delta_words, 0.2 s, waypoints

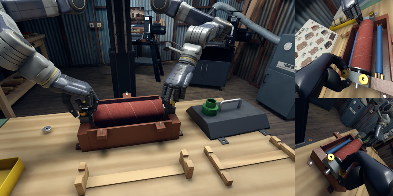R -210 279 417, 0 100 -1, 87 0 50, 28, tips 14 25 124, 24 69 126, 6 68 126, -10 40 66, -22 39 60. L 87 279 476, 0 100 1, 62 -1 78, 28, tips 15 -26 124, 24 -68 125, 7 -68 125, -10 -40 66, -22 -39 59. Base. Camera 397, 0 48 88, 100 0 0

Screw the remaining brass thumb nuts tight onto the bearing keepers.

R down 1 ccw 22 open 1t500500500i500500500r500500500l500500500 L near 1 ccw 21 close 1t500500500i500500500m500500500r500500500l500500500
